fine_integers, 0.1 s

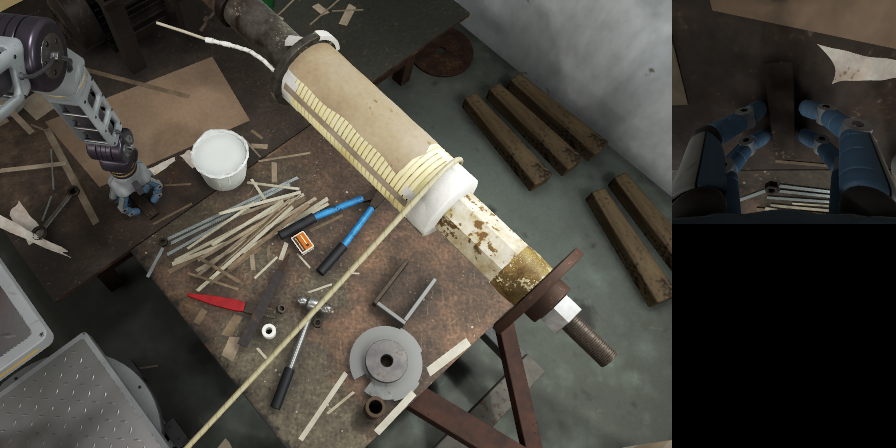R 501 315 15, -1 0 -100, 100 0 -1, 34, tips 19 -26 146, 18 24 146, -18 24 146, -18 -25 146. Camera 379 -470 1321, 31 29 -90, 75 -66 5
50137,31484,1492,-22152,-22244,114,3439,1864,-2612,14581,1842,2427,14593,-1842,2443,14580,-1842,-2522,14589

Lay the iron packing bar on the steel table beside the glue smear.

50124,31480,1486,-22152,-22245,117,3780,1864,-2712,14681,1842,2676,14691,-1842,2627,14661,-1842,-2636,14671
